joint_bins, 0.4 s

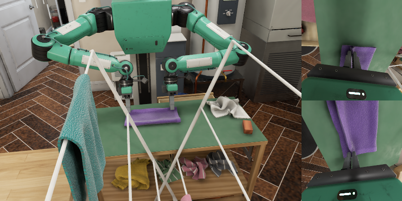R joints 86 35 -111 122 55 -74 7, 497 -115 868, 32 -1 -95, 95 -2 32, 4. L joints 65 36 -86 120 -130 88 172, 506 101 867, 30 0 -95, 95 -2 30, 5. Torso joints 651. Base. Camera 1498 -81 1531, -85 7 -53, 10 99 -4

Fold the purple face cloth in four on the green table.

128 128 128 129 129 127 128 45 127 129 128 131 127 129 130 46 128 128 128 128
